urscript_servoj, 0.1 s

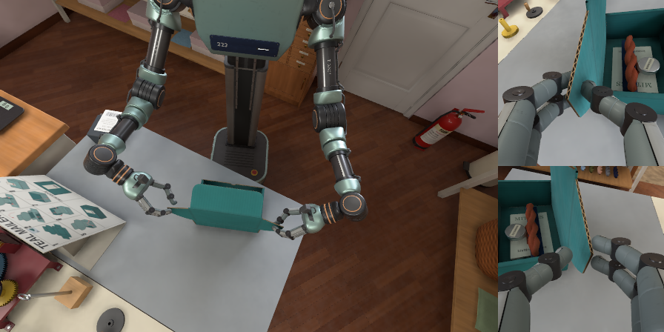R joints 29 17 76 69 -83 9, 637 -184 198, 33 78 -54, 94 -27 20, 18, tips 0 -17 145, 12 18 146, -12 18 146. L joints 42 13 53 68 -88 -8, 665 168 187, 20 -82 -53, -97 -9 -23, 0, tips 0 7 145, 12 -8 146, -12 -7 147. Torso joints 771. Base. Camera 820 40 914, -44 2 -90, -8 99 7
servoj([0.5099, 0.3048, 1.3231, 1.2114, -1.4490, 0.1644]) # right
rq_move(218) # right
set_thumb([0.000, -0.017, 0.145]) # right
set_index([0.012, 0.018, 0.146]) # right
set_middle([-0.012, 0.018, 0.146]) # right
servoj([0.7355, 0.2329, 0.9277, 1.1800, -1.5394, -0.1388]) # left
rq_move(255) # left
set_thumb([0.000, 0.007, 0.145]) # left
set_index([0.012, -0.008, 0.146]) # left
set_middle([-0.012, -0.007, 0.147]) # left
set_torso([0.771])
set_base([0.000, 0.000, 0.0000])

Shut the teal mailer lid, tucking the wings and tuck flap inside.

servoj([0.5094, 0.2706, 1.3131, 1.1681, -1.4257, 0.1718]) # right
rq_move(235) # right
set_thumb([0.000, -0.012, 0.145]) # right
set_index([0.012, 0.014, 0.146]) # right
set_middle([-0.012, 0.014, 0.146]) # right
servoj([0.7341, 0.2332, 0.9289, 1.1817, -1.5377, -0.1394]) # left
set_thumb([0.000, -0.009, 0.137]) # left
set_index([0.012, 0.005, 0.139]) # left
set_middle([-0.012, 0.007, 0.141]) # left
